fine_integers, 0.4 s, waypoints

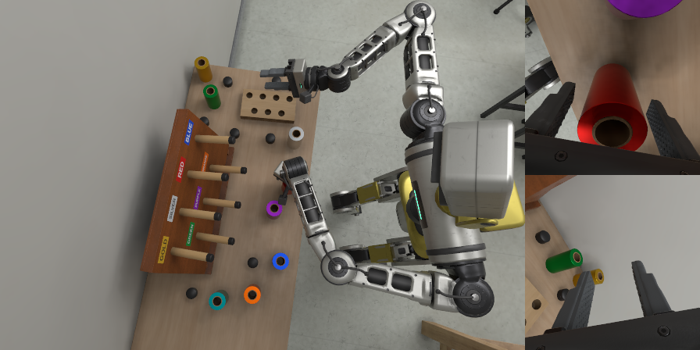R 437 -425 294, 91 -27 -30, 23 -27 93, 42. L 392 -153 61, 0 0 -100, 73 -68 0, 78. Base. Camera 512 81 1228, -3 -23 -97, -99 13 0
43699,-42480,29421,17168,10443,9919,4176,39239,-15311,6100,-28823,-12476,-1,7800,0,0,0

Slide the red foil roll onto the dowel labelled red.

43705,-42454,29434,17169,10444,9921,4176,39235,-15314,6190,-28822,-12483,-8,4608,3,-1,0
